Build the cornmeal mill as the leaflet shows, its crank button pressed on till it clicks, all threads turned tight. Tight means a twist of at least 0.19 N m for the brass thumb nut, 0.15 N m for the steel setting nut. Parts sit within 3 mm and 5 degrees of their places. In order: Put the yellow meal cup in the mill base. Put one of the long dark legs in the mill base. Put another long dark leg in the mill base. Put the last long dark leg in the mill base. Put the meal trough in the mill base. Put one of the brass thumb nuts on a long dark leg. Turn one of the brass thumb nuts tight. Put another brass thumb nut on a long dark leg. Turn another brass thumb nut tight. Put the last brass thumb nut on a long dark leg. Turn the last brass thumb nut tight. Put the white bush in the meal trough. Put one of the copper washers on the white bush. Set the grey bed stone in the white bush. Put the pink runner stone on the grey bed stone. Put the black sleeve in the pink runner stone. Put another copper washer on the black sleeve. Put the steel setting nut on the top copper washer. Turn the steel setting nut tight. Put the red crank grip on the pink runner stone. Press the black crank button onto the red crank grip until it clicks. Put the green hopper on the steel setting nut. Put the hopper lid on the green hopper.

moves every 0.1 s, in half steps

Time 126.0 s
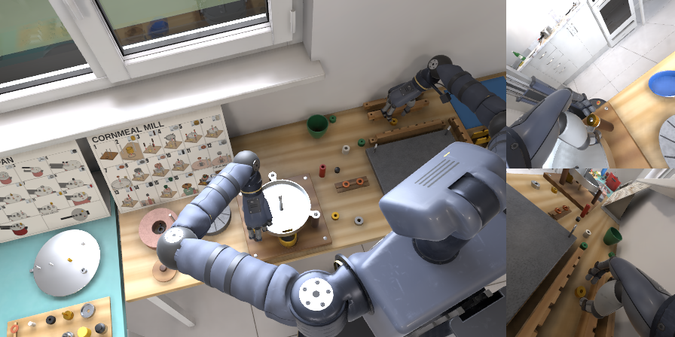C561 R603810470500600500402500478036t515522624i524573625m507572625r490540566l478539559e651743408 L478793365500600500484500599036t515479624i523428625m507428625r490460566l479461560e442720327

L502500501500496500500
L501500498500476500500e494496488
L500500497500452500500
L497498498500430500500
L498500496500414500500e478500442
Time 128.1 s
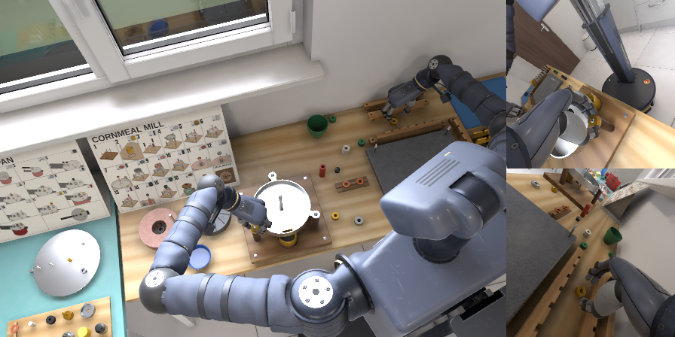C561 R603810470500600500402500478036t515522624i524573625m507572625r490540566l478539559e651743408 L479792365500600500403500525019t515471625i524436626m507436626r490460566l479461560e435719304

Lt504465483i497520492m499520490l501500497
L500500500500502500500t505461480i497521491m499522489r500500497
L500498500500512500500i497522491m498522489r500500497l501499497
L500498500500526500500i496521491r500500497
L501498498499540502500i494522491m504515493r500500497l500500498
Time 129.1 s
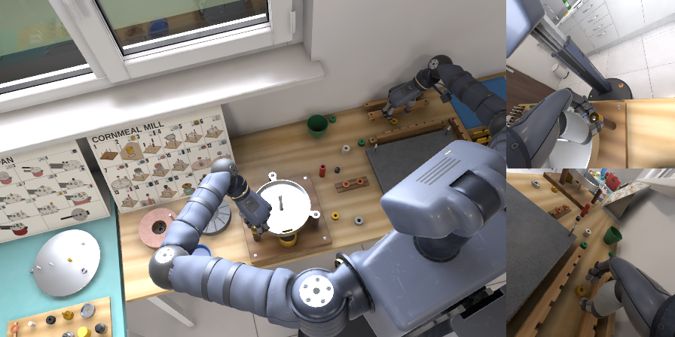C561 R603811471500600500402500478036t515522624i524573625m507572625r490540566l478539559e651743408 L479793366501600501432500573010t526466623i524434626m505448623r490459557l478459553e439720317

L493498493499552502500t489465482i496529487
L493498492499552502500t487466482r500499499l500499499
L493498492498546503500
L491498491499536502500i496532486m501505497
L488498493499520502500t503468484i495535485m500506498
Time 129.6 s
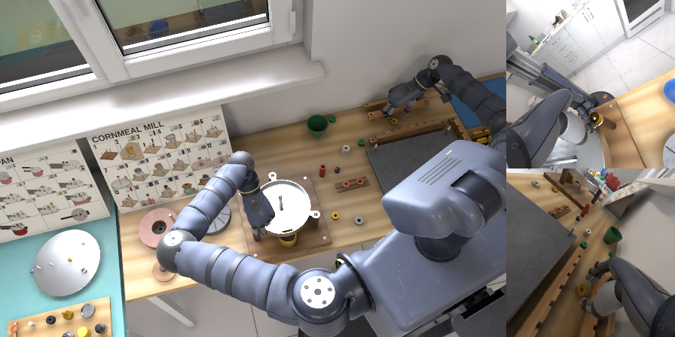C561 R603811470500600500402499478036t515522624i524573625m507572625r490540566l478539559e651743408 L481793366501600500467501594000t505455618i522436626m505450622r490458556l478458551e442720325

Lt514474487i497527490m499513493
Lt513481490i498523491m499520489
R498504503 L486500512502502501500t514480489m498521488
L489500512t514479489i493521491m498522488
L489500512t514481490
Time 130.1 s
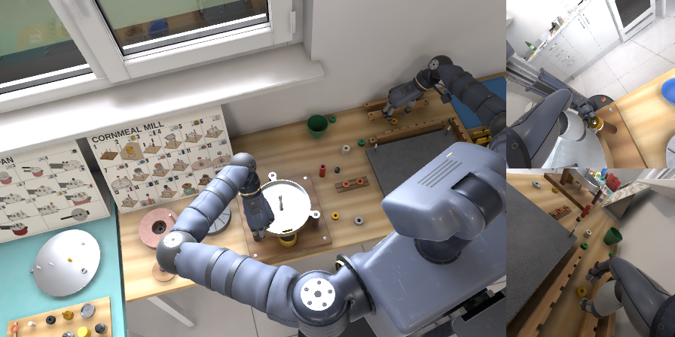C561 R603810470500600500402500478036t515522624i524573625m507572625r490540566l478539559e651743408 L480792364501600499470501596000t505447616i521442626m506444625r490458556l478458551e442720325

Lt512491496i500516493m499514492r500500502l500501501
Lt507513505i498499498m500498497r500501503l501501502
Lt504528507i499488500m500486499r500502508l501502507
R496502505 Lt505532508i500487500m500486500r500501505
Lt507537509i500488500m500490501
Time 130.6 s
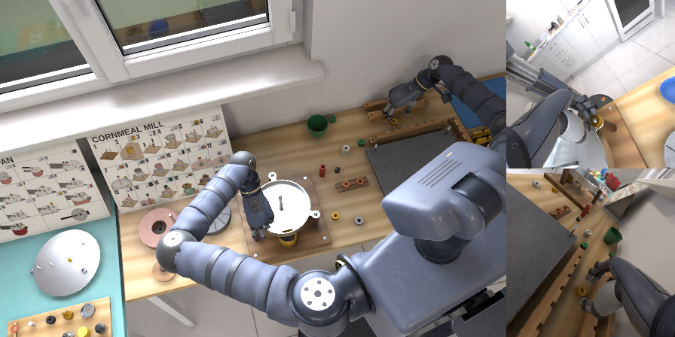C561 R604810470500600500402500478036t515522624i524573625m507572625r490540566l478539559e651743408 L480791365500600500471500596012t505460620i525433625m506432625r490459563l479460557e442719325

L492508501t512531505i499495500r500500502l500500502
Lt508508501i499500500
Lt503496500r500500502
Lt499492500r500500502
L500498500
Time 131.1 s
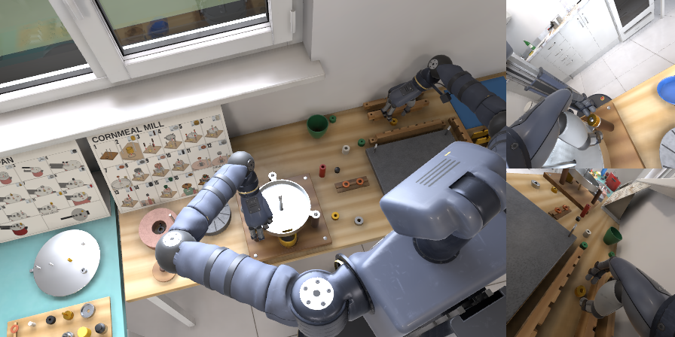C561 R603810470500600500402500478036t515522624i524573625m507572625r490540566l478539559e651743408 L479792365500600500470500596037t516480625i524429625m506429626r490459565l479460559e442720325

R498500499 L499488502t499497500
L498472499500498500500
L497456498500492500500
L491444496500486500500e489472482
L483446493500476500500e486472472
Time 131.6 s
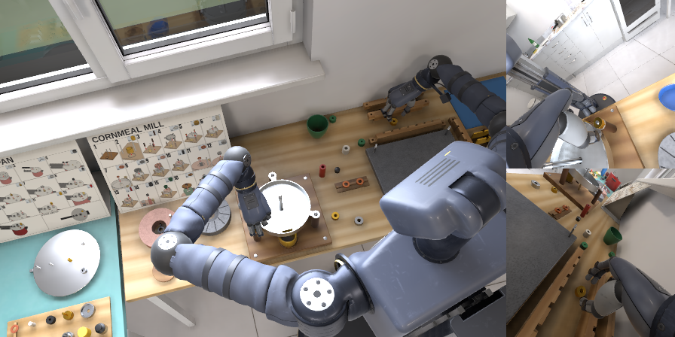C561 R603810470500600500402500478036t515522624i524573625m507572625r490540566l478539559e651743408 L478783365500600500465500594034t515478625i524429625m506429626r490459566l479460559e440716323

L478456494500468500500t500495500i500504500m500505500e484478464
L476466492500464500500t500494500i500505500m500506500e485484462
L476472492500464500500t500494500i500505500m500506500e487484461
L479478492500464500500t500495500i500505500m500506500
L479482492500464500500t500495500i500505500m500506500
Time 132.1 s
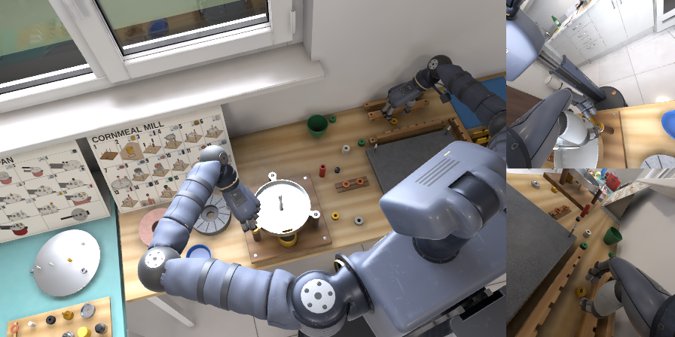C561 R603810470500600500402500478036t515522624i524573625m507572625r490540566l478539559e651743408 L471774363500600500437500577021t515471625i524435625m506436626r490459566l479460559e436711312

L479486492500464500500t500495500i500505500m500506500
L479486492500464500500t500495500i500505500m500506500
L478488494500464500500t500495500i500505500m500506500
L480490493500464500500t500494500i500505500m500506500
L480492493500464500500t500494500i500506500m500506500
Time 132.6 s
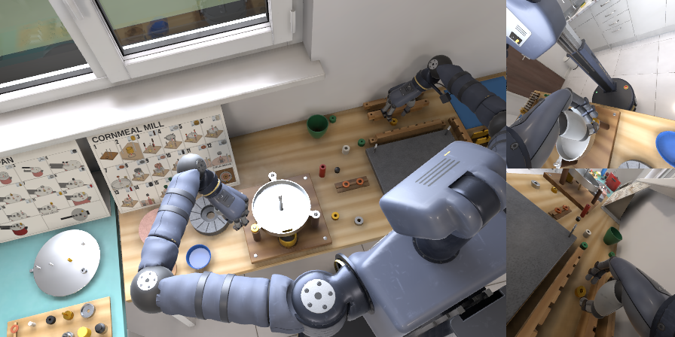C561 R603810470500600500402500478036t515522624i524573625m507572625r490540566l478539559e651743408 L466771361500600500414500551004t515463625i524443626m506446626r490459566l479460559e434710302

L481494491500464500500t500494500i500506500
L482496494500464500500t500497499i500502499m500502499
L482496494500464500500t501487495i498506497m499506496r500500499l500500499
L482496494500464500500t503473488i497512495m499513493r500500497l500500498
L485496494501466498500t503470485i497514494m498514492l501500497e500490463
